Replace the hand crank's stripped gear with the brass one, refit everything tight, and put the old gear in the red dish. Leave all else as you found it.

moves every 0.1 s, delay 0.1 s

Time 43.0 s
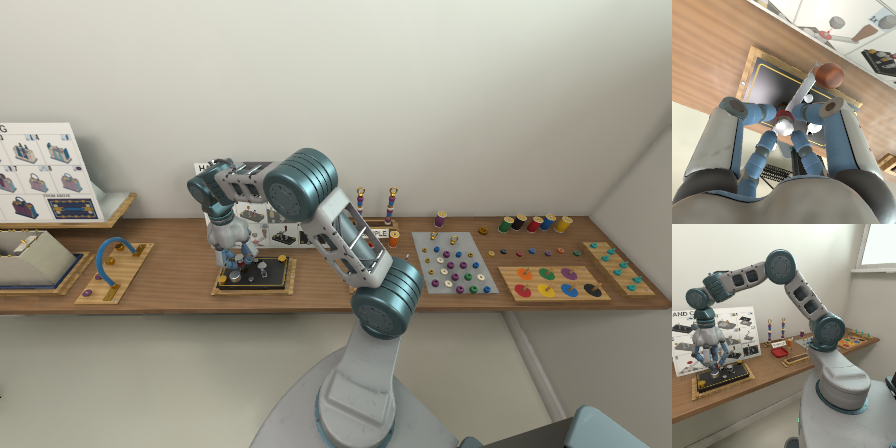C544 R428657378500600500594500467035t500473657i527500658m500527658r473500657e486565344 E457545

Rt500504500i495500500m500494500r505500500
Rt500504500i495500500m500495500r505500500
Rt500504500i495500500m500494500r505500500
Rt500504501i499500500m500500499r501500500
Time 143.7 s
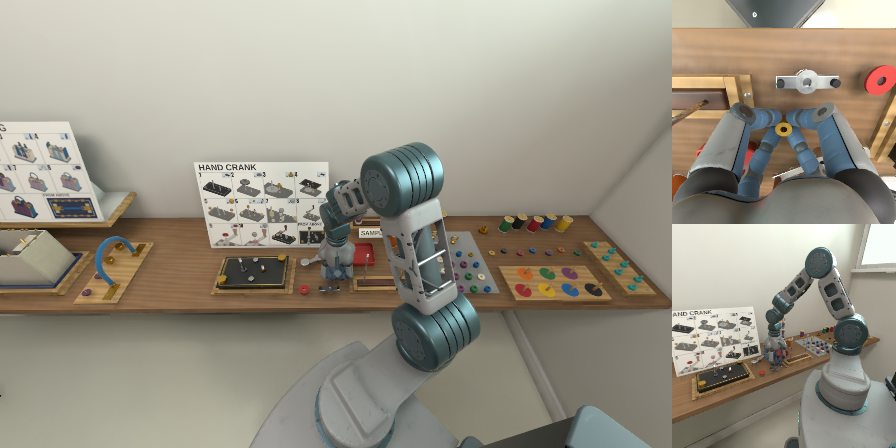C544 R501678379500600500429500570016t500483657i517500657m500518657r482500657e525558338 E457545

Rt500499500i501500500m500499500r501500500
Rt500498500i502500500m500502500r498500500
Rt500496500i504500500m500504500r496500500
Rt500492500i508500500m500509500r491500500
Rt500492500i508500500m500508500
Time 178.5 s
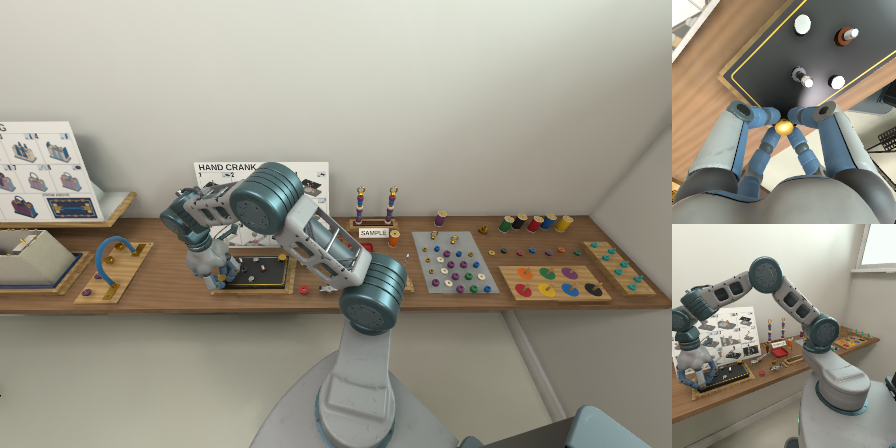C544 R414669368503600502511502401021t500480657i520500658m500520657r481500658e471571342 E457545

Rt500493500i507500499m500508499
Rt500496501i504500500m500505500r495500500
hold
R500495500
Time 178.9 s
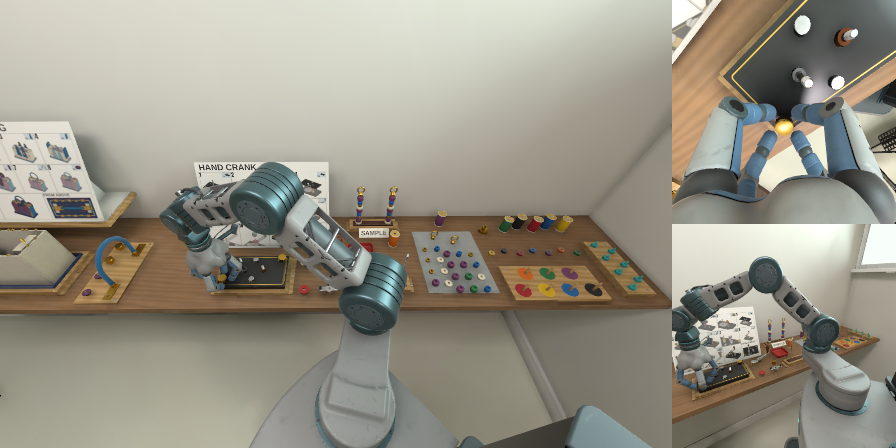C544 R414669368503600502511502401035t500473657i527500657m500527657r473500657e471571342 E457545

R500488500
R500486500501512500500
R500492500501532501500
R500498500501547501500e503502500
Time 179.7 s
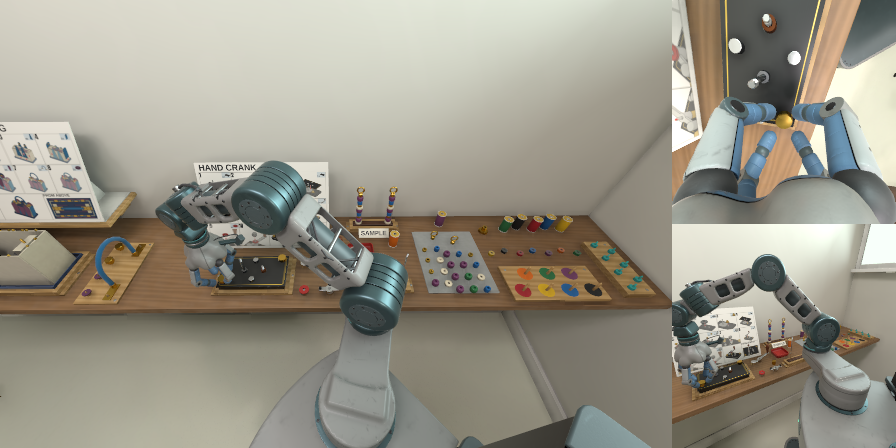C544 R415665368503600503437505423037t500472658i528500657m500528657r472500658e473569341 E457545

R500500500501552502500e502502501
R500500500502552502500
R500500500502552501500
R500500500502553501500
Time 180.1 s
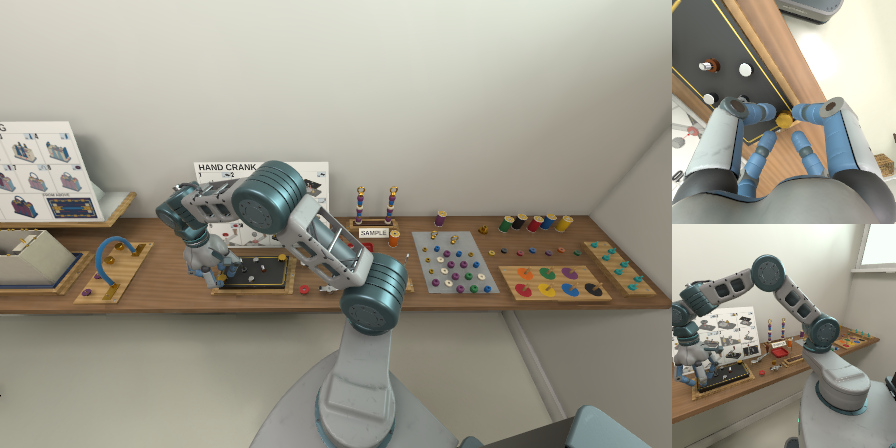C544 R414665368503600503401504490037t500472658i528500657m500528657r472500658e472569341 E457545

R500500500501553502500
R500500500501552502500e502501501
R500500500502552501500
R500500500502552501500
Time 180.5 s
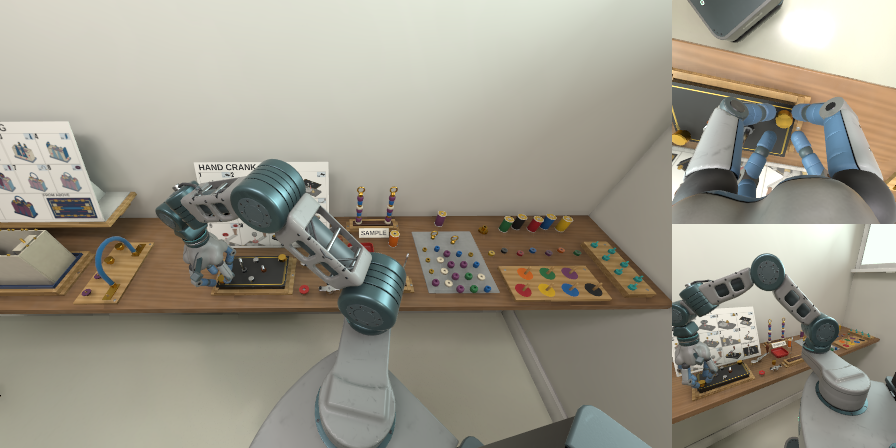C544 R414665368503600502422501563037t500472658i528500657m500528657r472500658e472569341 E457545

R500500500502552502500e501500500
R501500500502552502500
R501499500502552502500
R499500500501552502500e502502501
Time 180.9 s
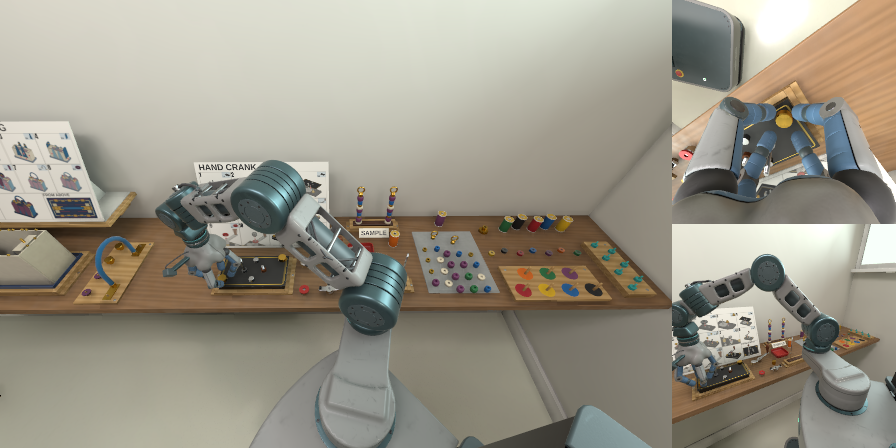C544 R415665368504600503488498599037t500472658i528500657m500528657r472500658e472569341 E457545

R499500500501552501500
R501500500502552501500
R500500500502552502500
R500500500502553502500
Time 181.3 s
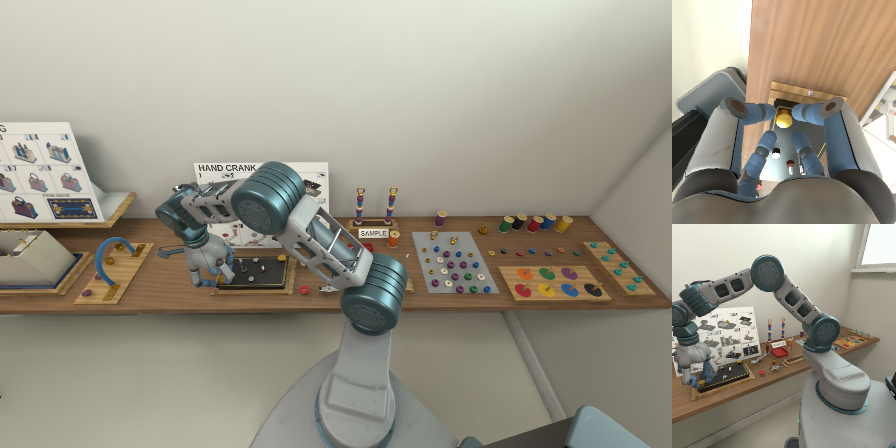C544 R415665368504600503561496579037t500472658i528500657m500528657r472500658e472570341 E457545

R501499500502553501500e502502499
R500500500502552501500
R500500500502552502500
R499504500501540502500
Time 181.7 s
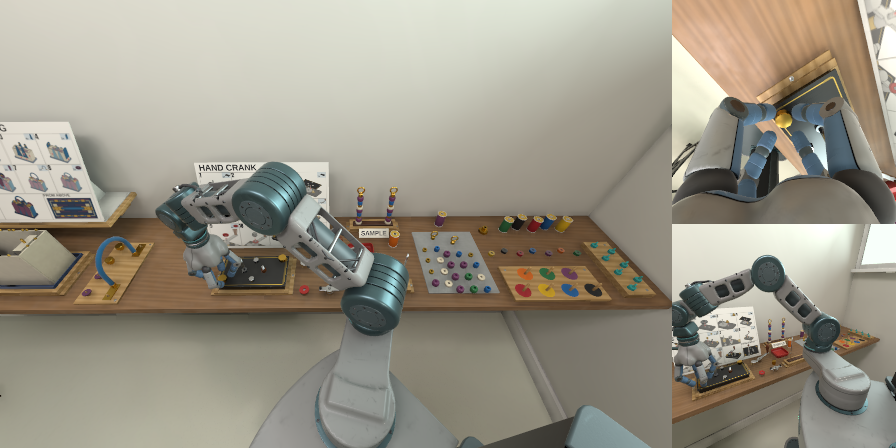C544 R415665368504600503599496513037t500472658i528500657m500528657r472500658e473570341 E457545

R500512500500520500500
R501514500
R500508500
hold
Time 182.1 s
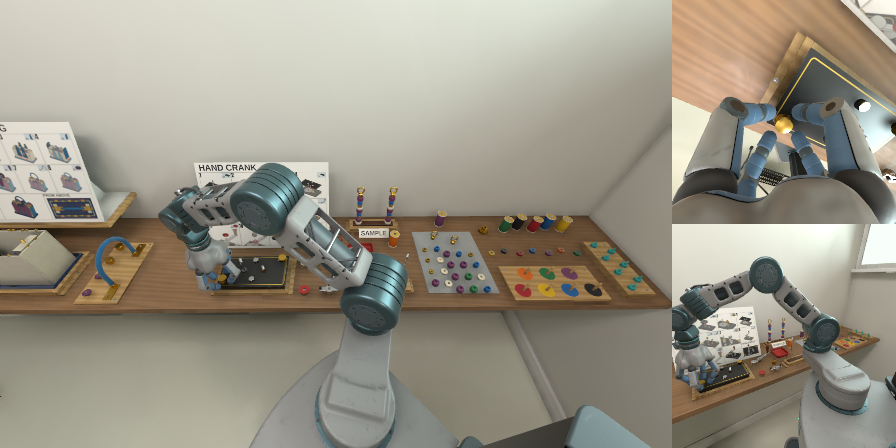C544 R415669368504600502597497476037t500472658i528500657m500528657r472500658e471571342 E457545

hold
hold
Rt500505500i495500500m500496501r505500500
hold
Rt500505500i495500500m500496500r506500500
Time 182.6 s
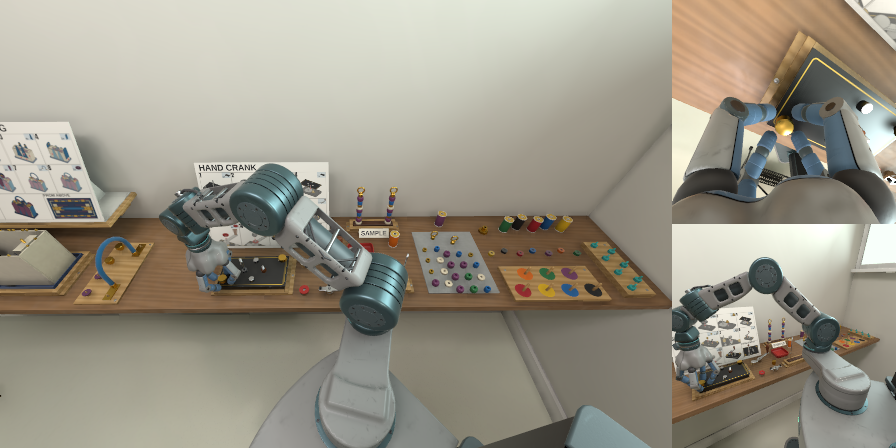C544 R415669368504600502597497476035t500473658i527500657m500527657r473500658e471571342 E457545

Rt500505500i495500500m500494500r506500500
Rt500505500i495500500m500494500r506500500
Rt500501500i499500500m500495500r506500500
Rt500505498i493500497m500494497r507500497
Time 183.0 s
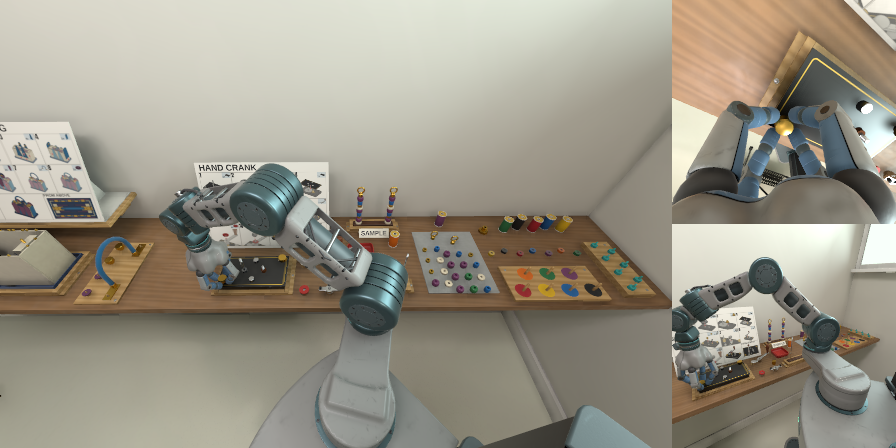C544 R414669368504600502597497476023t500479658i522500658m500521658r479500658e471571342 E457545

Rt500514493i479500489m500480489r520500489
Rt500519490i472500484m500474484r527500483
Rm500475485
R500499500500488500500i474500485m500476486r525500485
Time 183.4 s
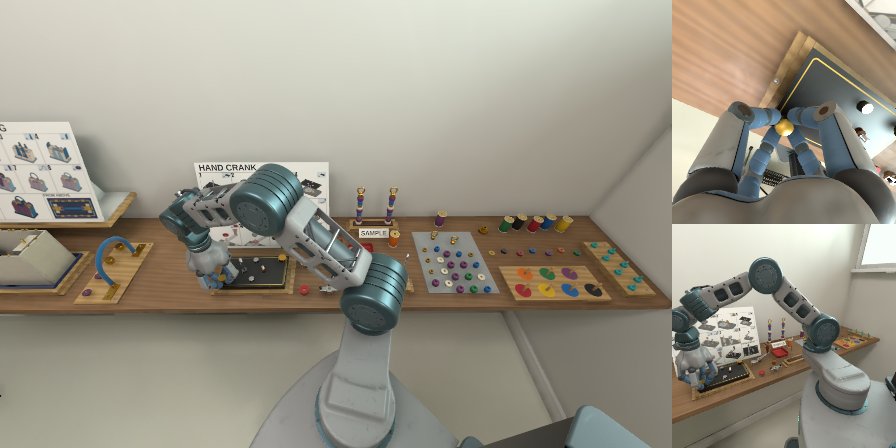C544 R415669368504600502597497476019t500481657i520500657m500519657r482500657e471571342 E457545

R500499500499468500500
R500499500499453499500i473500484m500474485r526500484e501501499
R500499500498448499500t500520489i470500481m500471482r530500481
R500499500498447499500t500522487i467500478m500468479r533500478
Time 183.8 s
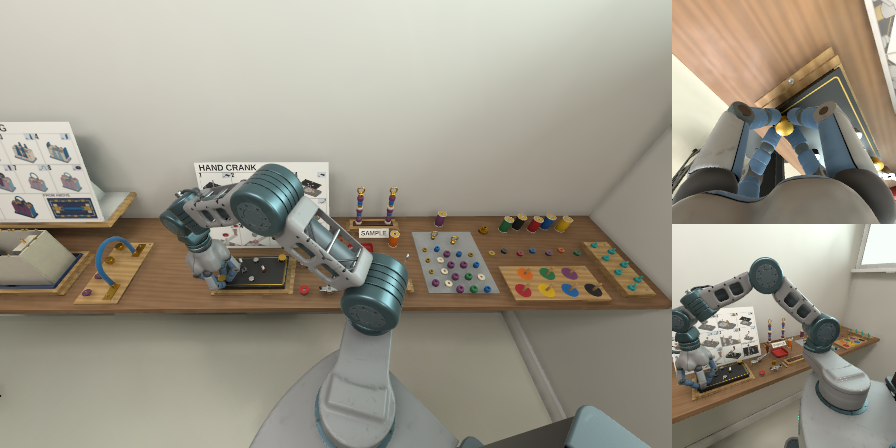C544 R415669368503600503599496516019t500481657i519500657m500519657r482500657e472571341 E457545

R500499500498447498500t500523486i466500476m500467477r534500476
R500499500499447498500i466500477e499501499
R500499500498448499500t500522487
R500499500498448499500
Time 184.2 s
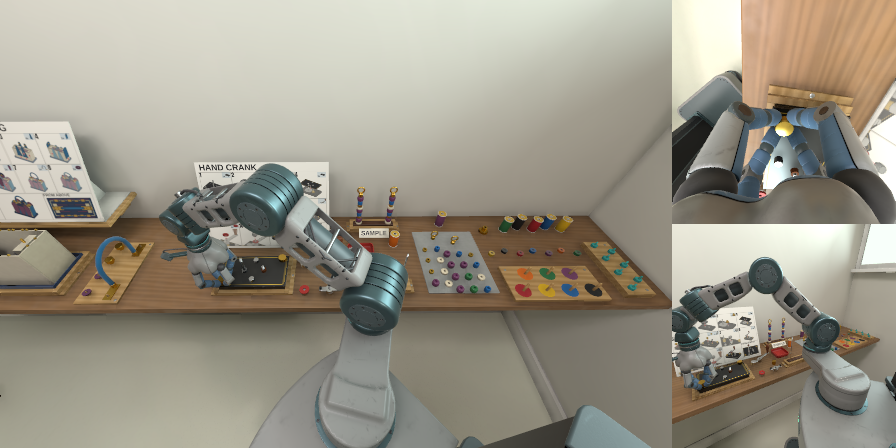C544 R415669368504600503550496587018t500482656i519500657m500519657r482500657e471571342 E457545

R500499500498447498500
R500499500498447498500e501503500
R500499500498448499500
R500499500498448499500
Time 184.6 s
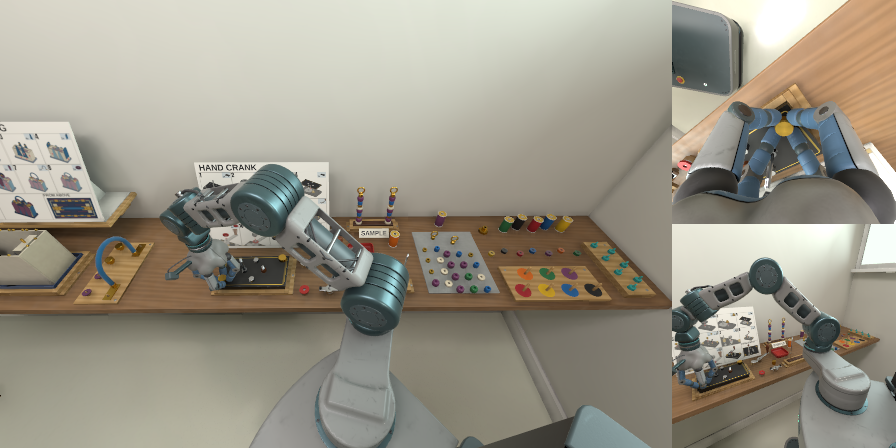C544 R415669368503600502475498597018t500482656i519500656m500519657r482500657e472572342 E457545

R500499500498447498500
R500499500499447498500
R500499500499447498500
R500499500498448498500e500501500
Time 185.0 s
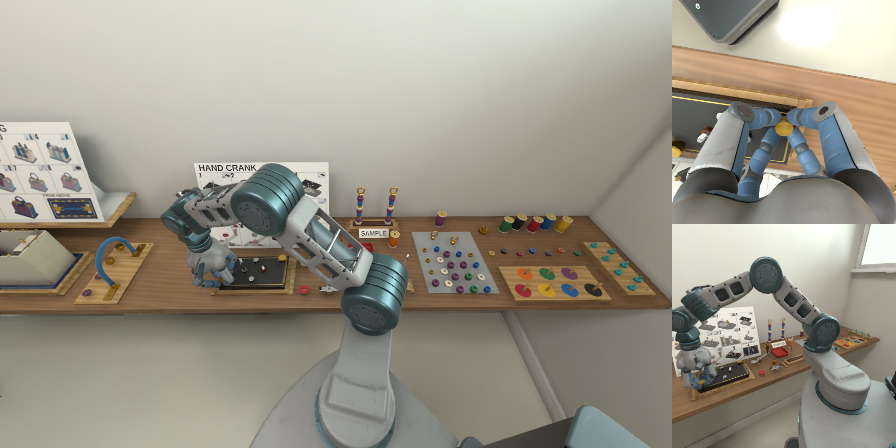C544 R415669368503600503414501551017t500482656i519500656m500519656r482500657e472571342 E457545

R500499500498448498500
R500499500498447498500
R500499499499447498500
R500499499499448498500e501501498
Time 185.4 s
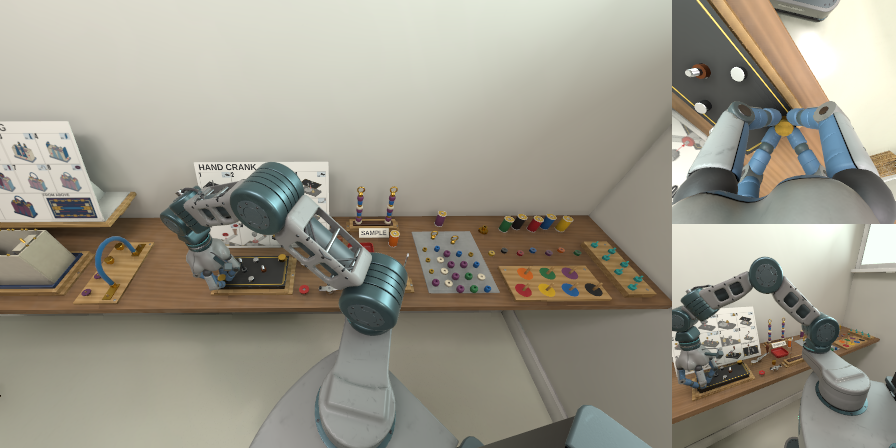C544 R415669368503600502403504475017t500482656i519500656m500518656r482500657e472571342 E457545

R500499499499448498500
R500499499498447498500i467500478m500468478r535500475
R500499500498447498500
R500499500499447498500
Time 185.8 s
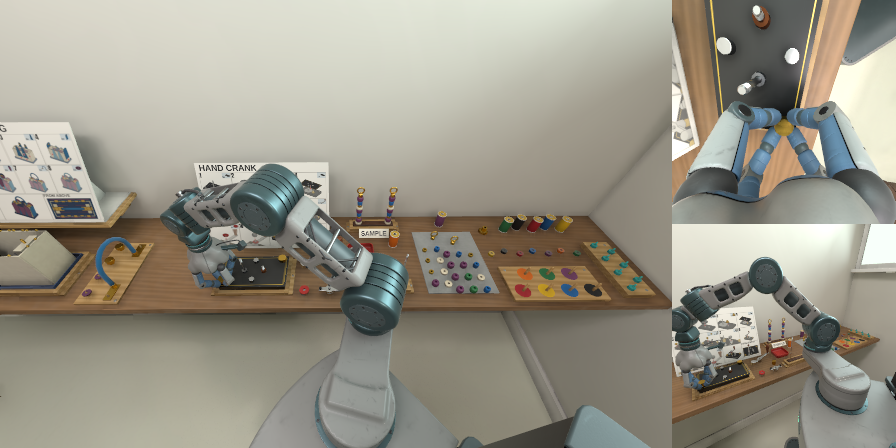C544 R415670368503600502449504414017t500482656i519500656m500518656r482500657e472571342 E457545

R500498499499447499500e500502499
R500498499498448499500
R501499500498448498500
R500499500499447498500
